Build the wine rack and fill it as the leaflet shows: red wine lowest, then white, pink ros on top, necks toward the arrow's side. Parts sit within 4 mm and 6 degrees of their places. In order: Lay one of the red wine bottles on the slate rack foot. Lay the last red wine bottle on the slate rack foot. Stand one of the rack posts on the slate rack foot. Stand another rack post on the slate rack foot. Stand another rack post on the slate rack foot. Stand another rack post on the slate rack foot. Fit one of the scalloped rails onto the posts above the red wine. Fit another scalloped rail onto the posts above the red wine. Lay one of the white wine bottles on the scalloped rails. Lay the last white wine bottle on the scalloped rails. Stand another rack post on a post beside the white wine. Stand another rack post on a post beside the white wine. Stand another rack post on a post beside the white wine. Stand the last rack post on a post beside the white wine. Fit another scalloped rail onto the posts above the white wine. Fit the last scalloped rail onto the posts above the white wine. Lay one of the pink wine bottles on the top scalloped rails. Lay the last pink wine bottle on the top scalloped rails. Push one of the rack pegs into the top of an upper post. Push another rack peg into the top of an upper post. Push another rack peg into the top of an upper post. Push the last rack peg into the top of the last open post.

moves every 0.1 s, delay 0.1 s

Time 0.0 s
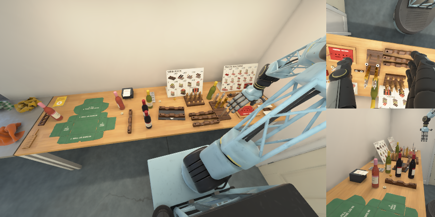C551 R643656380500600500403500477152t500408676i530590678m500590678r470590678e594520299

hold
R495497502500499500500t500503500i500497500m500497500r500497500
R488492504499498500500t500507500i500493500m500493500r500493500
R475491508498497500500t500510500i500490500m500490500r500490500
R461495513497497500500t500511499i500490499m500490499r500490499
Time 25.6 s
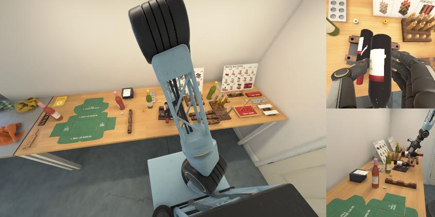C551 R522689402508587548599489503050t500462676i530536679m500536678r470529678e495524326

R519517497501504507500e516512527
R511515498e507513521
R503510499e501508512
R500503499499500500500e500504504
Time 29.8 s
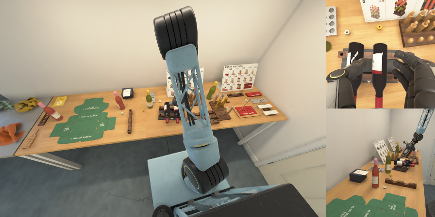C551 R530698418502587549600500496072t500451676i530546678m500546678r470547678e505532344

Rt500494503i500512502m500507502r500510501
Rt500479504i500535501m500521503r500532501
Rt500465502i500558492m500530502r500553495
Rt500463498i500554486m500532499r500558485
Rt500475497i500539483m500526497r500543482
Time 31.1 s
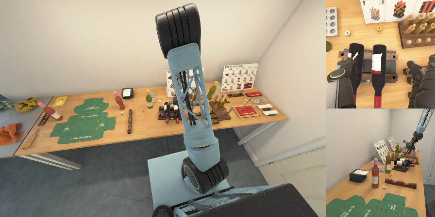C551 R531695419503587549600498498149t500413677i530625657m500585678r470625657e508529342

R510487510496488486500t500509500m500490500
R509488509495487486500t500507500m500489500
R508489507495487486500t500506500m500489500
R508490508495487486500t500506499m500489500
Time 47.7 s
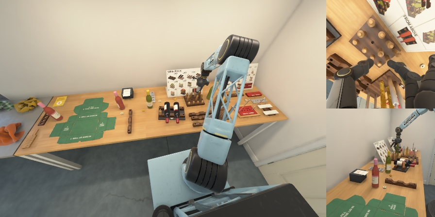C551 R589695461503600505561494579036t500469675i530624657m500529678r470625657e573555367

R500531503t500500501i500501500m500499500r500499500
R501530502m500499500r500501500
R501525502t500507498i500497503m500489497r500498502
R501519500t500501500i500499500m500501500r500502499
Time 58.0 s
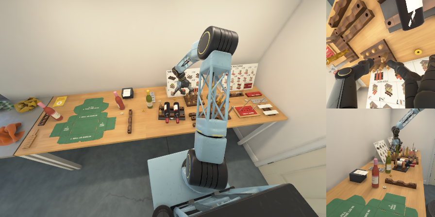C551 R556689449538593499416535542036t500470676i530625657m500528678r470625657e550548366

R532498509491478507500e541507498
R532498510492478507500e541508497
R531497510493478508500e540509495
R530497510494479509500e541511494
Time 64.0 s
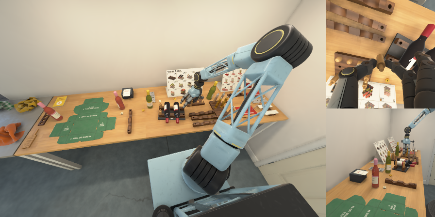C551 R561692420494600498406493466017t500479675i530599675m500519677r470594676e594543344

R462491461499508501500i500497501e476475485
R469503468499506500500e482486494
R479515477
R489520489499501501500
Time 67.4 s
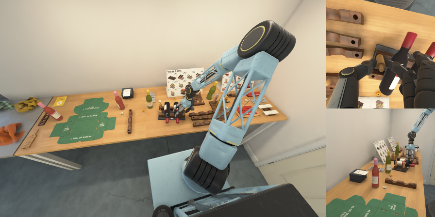C551 R546707404493600498403492477017t500479675i530595676m500519677r470594676e583542349

hold
Rt500499500
R500498500i500502499m500501500r500502499
R500490500t500495500i500504498m500505500r500504498
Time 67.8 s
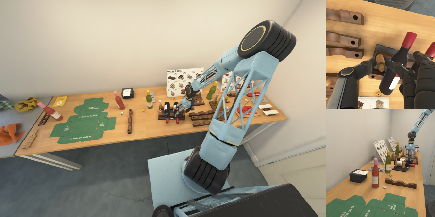C551 R546707404493600498403492477021t500477675i530595676m500521678r470594676e583541349

R501479501t500492500i500515492m500508500r500517491
R505467506500499499500t500493500i500517490m500506500r500520489
R510461514500497499500t500496500i500516490r500517490
R519468527500493500500i500514490r500513491
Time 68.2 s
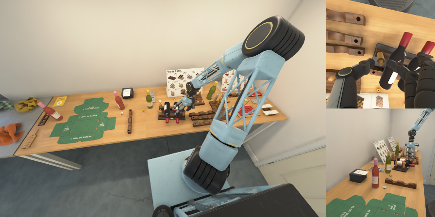C551 R547699405493600498403493476034t500470675i530607670m500528678r470608669e583537344

R528480537500490500500i500511492r500511492
R534491544500488500500i500509493r500508493
R535495546500487500500r500505496
R535498545500487500500
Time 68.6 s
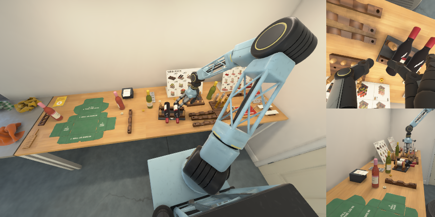C551 R557689418494600497407493464036t500469675i530622660m500528678r470622659e590539342

R534500545501487500500
R534501545501487499500i500501499
R534501545501487499500e517532518
R534501545501487499500e515534519
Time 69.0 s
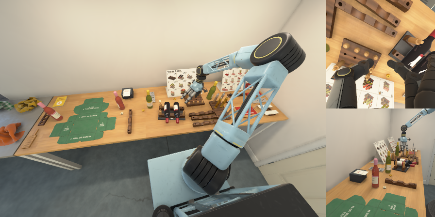C551 R571688437494600496415493447036t500469675i530624658m500528678r470625657e599551348

R534501545501487499500e512535519
R533500545501487499500
R533500545501487499500
R534501545501488499500
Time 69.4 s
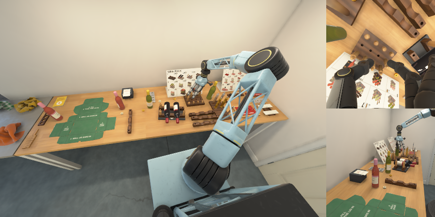C551 R585688455495600495427493432036t500469675i530624657m500528678r470625657e605566357

R533501544501489499500
R528504538501492499500
R522508530501496499500
R511513517
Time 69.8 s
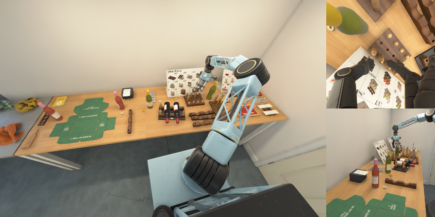C551 R599688472496600494438493421036t500469675i530624657m500528678r470625657e605582366

R503515506
R499510500501500499500
hold
hold
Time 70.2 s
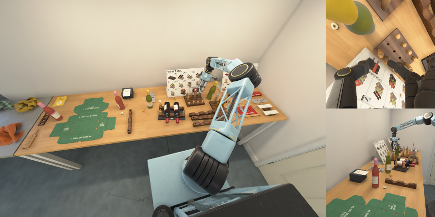C551 R602694476496600495439494421036t500469675i530624657m500528678r470625657e604589370

hold
R498509499t500501500m500499500
R497519499m500498500
R497528498500499501500t500507499i500496503m500488497r500498502
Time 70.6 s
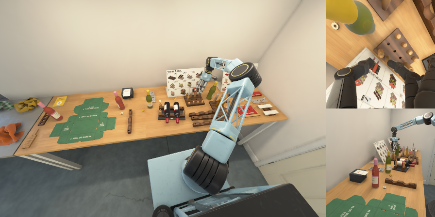C551 R602694477497600495439494421036t500469675i530624657m500528678r470625657e604589370

R498530498t500502500i500501500m500498500r500500499
R499530498t500505499i500499501m500493498r500499500
R498525499t500499501i500502498m500504502r500502498e503514503
R499518499r500505496e503511502
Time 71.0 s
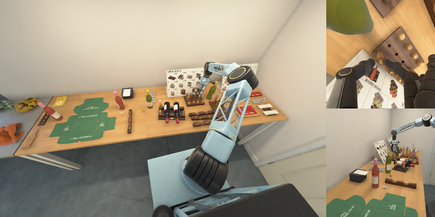C551 R601706476496600495440494420026t500473675i530624657m500522677r470621660e604595372

R500513498r500505496e502507501
R500507499e501503500
Rm500501500
hold
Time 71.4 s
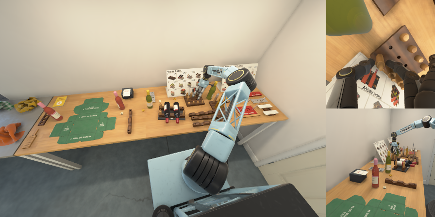C551 R600713476496600495440494420030t500472676i530624657m500525678r470624657e605598372

hold
Rt500504500m500496500
Rt500505500m500495500
Rt500505500m500495500
Rt500505500m500494500
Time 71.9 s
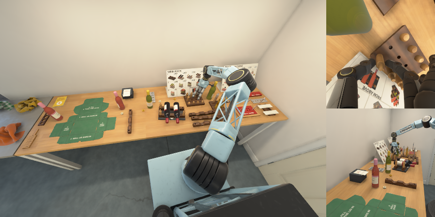C551 R600713476496600495440494420024t500475676i530624657m500522678r470623658e605598372

Rt500501500m500498500
Rt500509496i500498502m500485494r500499500
Rt500518493i500496504m500472487r500496504
Rt500520491i500493506m500470485r500492506
Ri500492506m500471487r500492506
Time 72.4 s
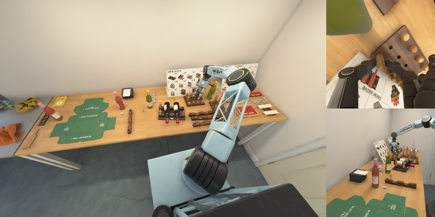C551 R600713476496600495440494420018t500478675i530623658m500519678r470620661e605598372

Rt500519492i500492506m500472487r500492506
Ri500492506r500492505
Ri500492505m500471487r500492505
Ri500492505r500493504
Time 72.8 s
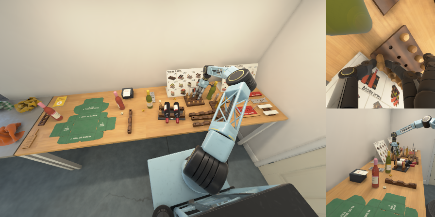C551 R600713476496600495440494420017t500478675i530614665m500519677r470611668e605598372

R500495500i500492505r500492504
R500486500i500492505r500493504
R497476497500502500500i500492504r500493503
R491468492500505499500i500491504r500494503
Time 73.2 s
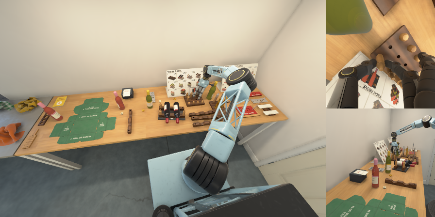C551 R600711475496600495440494420017t500478675i530604671m500519677r470601673e605597372

R485468487500509499500
R481471483500514500500
R480477481500518500500
R480478480500520500500i500498501r500499500
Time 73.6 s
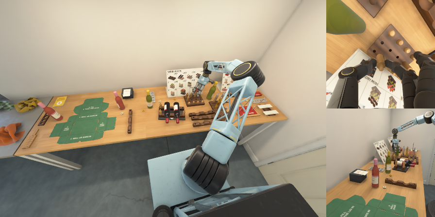C551 R595699471496600497430495428017t500478675i530596675m500519677r470596676e604583367

R479479481500519500500e496469486
R479480481500519500500
R479482480500519501500
R478483480500519501500
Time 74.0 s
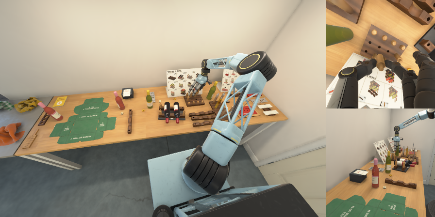C551 R587690463496600498413496450017t500478675i530595676m500519677r470595676e602570361

R477485479499519500500
R477488478499519500500
R476490478500519501500
R476492477500519501500
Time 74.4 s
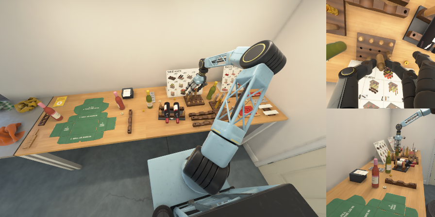C551 R577684455496600500403496476017t500478675i530594676m500519677r470595676e596557356

R476494477500519501500
R474497477499519501500
R475499476499519500500
R475500477500519501500
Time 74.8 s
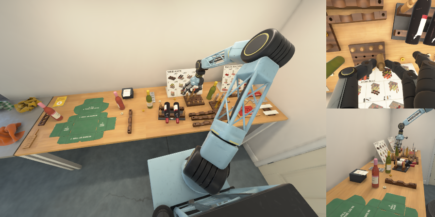C551 R567682445495600501400495503017t500478675i530594676m500519677r470595676e589547351

R475501477500519501500
R476503476500519501500
R475506476500519501500
R474510476500519501500
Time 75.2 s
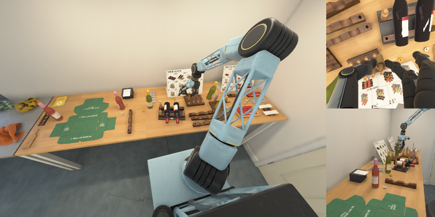C551 R557683436495600503405494531017t500478675i530594676m500519677r470595676e581539348

R477517479499516501500e484496502
R483527485499510501500e491506510
R491530492e496511514
R496525496500501500500e498510513
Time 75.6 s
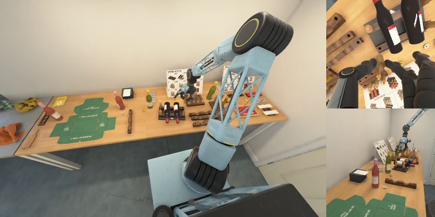C551 R548689428494600504414493551017t500478675i530594676m500519677r470595676e574536348

R499514499
hold
R500501500
hold
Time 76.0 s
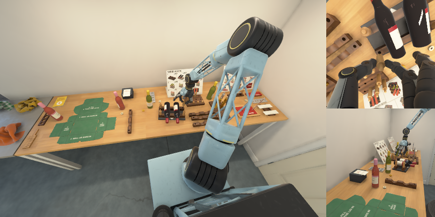C551 R547697427494600504415493552017t500478675i530594676m500519677r470595676e573540352

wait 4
R499506500
R498512500
R498514499
R500511500
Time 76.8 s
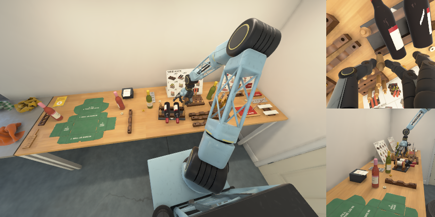C551 R546699426494600504415493552017t500478675i530594676m500519677r470595676e573541354

R500508499
R500507500
hold
R500501500
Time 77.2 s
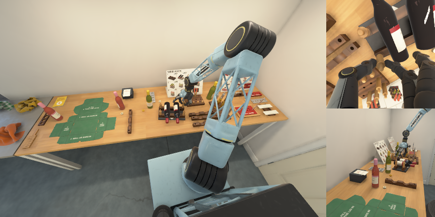C551 R546703426494600504415493552017t500478675i530594676m500519677r470595676e573543356

hold
hold
R500504500
R500507500
R500508500
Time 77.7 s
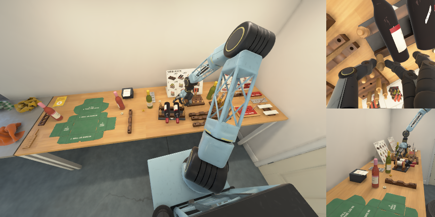C551 R546704426494600504415493552017t500478675i530594676m500519677r470595676e573543356

R500506500
hold
R500502500
hold
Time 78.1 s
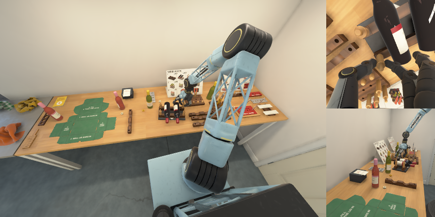C551 R546706427494600504415493552018t500478675i530594676m500519678r470595676e573545358

hold
R500501500t500509497m500485494
R500500500t500500499m500499500
Rt500499500m500501500
hold
Rt500499500
R500499499i500502499m500501500r500502499
R500493500t500496500i500504498m500504500r500504498
R500485500t500496500m500505500
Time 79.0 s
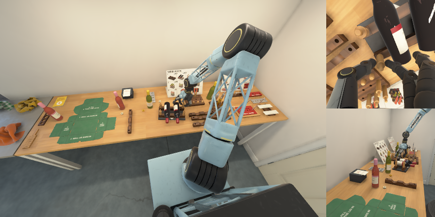C551 R546706426494600504415493552023t500475675i530595676m500522678r470595676e572545358

R500477500t500497500i500506497r500506497
R500474500i500516492m500502500r500514492
R500478500i500518489r500516490
R500485500i500515490r500515490
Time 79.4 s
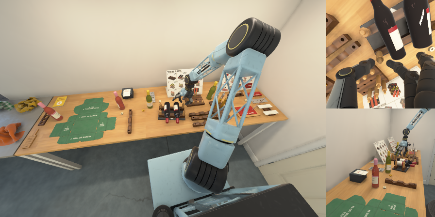C551 R546697427494600504415493552030t500472675i530607670m500526678r470605671e573540353

R500493500i500513490r500512492
Ri500508494
Ri500506496r500506495
Ri500504497r500505496
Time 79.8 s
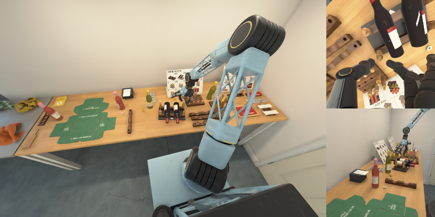C551 R546694426494600504415493552030t500472675i530621659m500526678r470620661e573538351

Rt500499501
Rt500490504i500496503m500509503r500498502
Rt500469507i500488509m500528505r500485511
Rt500450504i500477515m500551503r500475517
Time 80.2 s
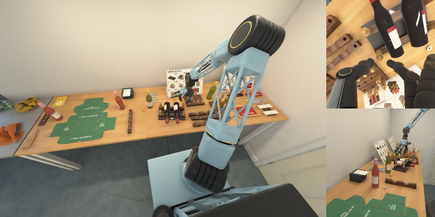C551 R546694426494600504415493552039t500468677i530620661m500530680r470622659e573538351

Rt500445497i500475514m500553498r500472516
Rt500462495i500483508m500535496r500479511
Rt500479495m500520495
Rt500488496i500498500
